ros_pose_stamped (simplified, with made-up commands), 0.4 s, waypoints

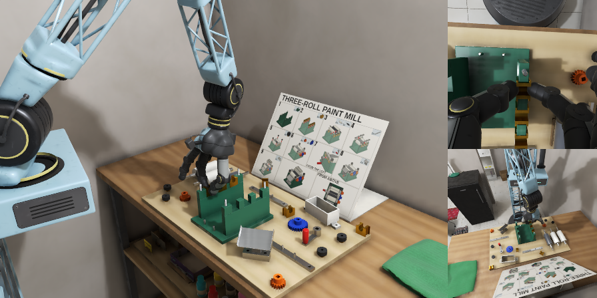R 510 53 118, -21 2 -98, -19 98 6, 11, tips 0 -18 175, 30 95 176, 0 17 177, -30 95 176. Base. Camera 84 -971 720, 39 83 -41, 89 -45 -6
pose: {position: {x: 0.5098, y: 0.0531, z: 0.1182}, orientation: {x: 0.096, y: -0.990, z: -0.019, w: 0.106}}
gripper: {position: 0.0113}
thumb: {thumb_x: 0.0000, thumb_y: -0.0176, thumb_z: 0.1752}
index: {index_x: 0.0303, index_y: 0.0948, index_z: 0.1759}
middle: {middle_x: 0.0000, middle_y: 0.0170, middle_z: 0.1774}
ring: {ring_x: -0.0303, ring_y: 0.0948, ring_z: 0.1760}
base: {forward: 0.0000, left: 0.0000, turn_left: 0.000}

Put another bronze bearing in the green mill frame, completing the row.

pose: {position: {x: 0.5099, y: 0.0531, z: 0.1156}, orientation: {x: 0.096, y: -0.990, z: -0.019, w: 0.106}}
gripper: {position: 0.0156}
thumb: {thumb_x: 0.0000, thumb_y: -0.0200, thumb_z: 0.1755}
index: {index_x: 0.0303, index_y: 0.0955, index_z: 0.1759}
middle: {middle_x: 0.0000, middle_y: 0.0193, middle_z: 0.1777}
ring: {ring_x: -0.0303, ring_y: 0.0954, ring_z: 0.1759}
